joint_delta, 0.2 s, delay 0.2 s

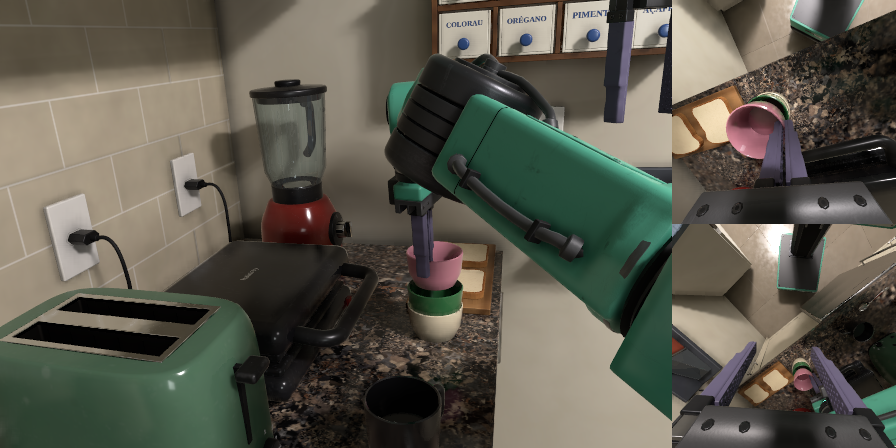R joints 154 33 -126 83 -41 103 -141, 374 -113 354, 0 0 -100, 0 100 0, 80. L joints 108 3 -113 53 119 -79 75, 586 21 127, 5 -9 -100, -50 86 -10, 2. Torso joints 794. Camera 7 444 437, 85 -42 -32, -46 -89 -7

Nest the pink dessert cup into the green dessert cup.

R500500500501500500500500 L485516491533487533513498
